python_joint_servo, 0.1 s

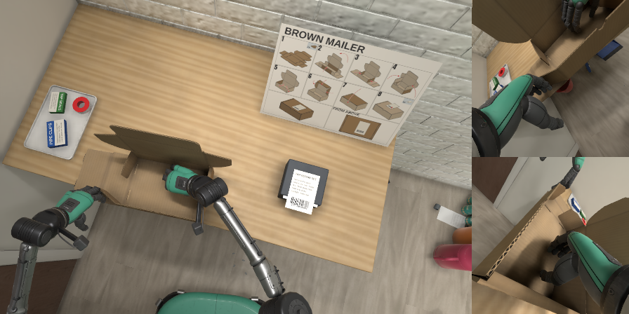R joints 70 -2 -58 47 69 -57 -54, 619 108 868, 24 -1 -97, 12 99 2, 44, tips 15 17 124, 21 75 125, 4 77 126, -13 77 122, -27 79 110. L joints 26 47 -5 101 53 -86 -4, 506 353 901, -16 4 -99, -94 28 16, 74, tips 15 -4 126, 21 -92 126, 4 -94 126, -12 -95 122, -28 -96 107. Torso joints 257. Base. Camera 455 -64 1874, 25 2 -97, 9 -100 0
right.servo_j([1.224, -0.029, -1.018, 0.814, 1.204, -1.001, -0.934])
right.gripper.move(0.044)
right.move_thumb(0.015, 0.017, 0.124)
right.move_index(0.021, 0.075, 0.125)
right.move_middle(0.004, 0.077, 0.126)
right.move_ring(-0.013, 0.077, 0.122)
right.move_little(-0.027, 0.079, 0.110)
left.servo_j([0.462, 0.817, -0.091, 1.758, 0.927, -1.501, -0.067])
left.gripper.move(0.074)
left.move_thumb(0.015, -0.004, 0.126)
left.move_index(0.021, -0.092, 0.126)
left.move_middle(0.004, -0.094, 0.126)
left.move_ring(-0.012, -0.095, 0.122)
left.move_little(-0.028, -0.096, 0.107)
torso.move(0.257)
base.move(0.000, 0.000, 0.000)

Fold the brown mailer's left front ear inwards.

right.servo_j([1.221, -0.046, -1.021, 0.770, 1.207, -0.993, -0.963])
right.gripper.move(0.048)
right.move_thumb(0.014, 0.016, 0.124)
right.move_index(0.023, 0.082, 0.126)
left.servo_j([0.596, 0.750, -0.196, 1.649, 0.889, -1.496, -0.101])
left.gripper.move(0.075)
left.move_thumb(0.015, -0.005, 0.126)
left.move_index(0.021, -0.091, 0.126)
left.move_middle(0.004, -0.093, 0.126)
left.move_ring(-0.012, -0.094, 0.122)
left.move_little(-0.028, -0.095, 0.107)
